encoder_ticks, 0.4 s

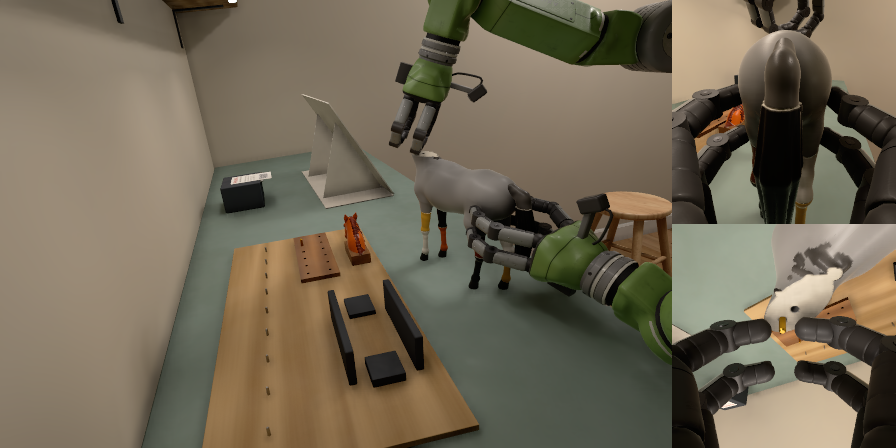R joints 22 -39 63 92 135 118 65, 418 -362 199, 28 -22 -93, 62 78 0, 15, tips 18 -16 130, 18 15 130, -18 15 130, -18 -15 131. L joints -29 8 -16 67 143 -74 -22, 374 -182 123, 19 -96 18, -98 -20 0, 58, tips 19 37 146, 18 -36 146, -18 -35 146, -18 36 146. Torso joints 837. Base. Camera 733 260 359, -24 -89 -38, -94 31 -12
2300,1607,2766,3090,3581,3387,2790,15,18,-16,130,18,15,130,-18,15,130,-18,-15,131,1715,2139,1866,2816,3678,1210,1796,58,19,37,146,18,-36,146,-18,-35,146,-18,36,146,837,0,0,2048

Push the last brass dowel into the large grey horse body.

2294,1618,2794,3076,3547,3427,2778,15,18,-16,130,18,16,130,-18,15,130,-18,-15,130,1716,2137,1867,2821,3669,1215,1799,43,18,8,137,19,6,132,-18,7,130,-17,-7,129,837,0,0,2048
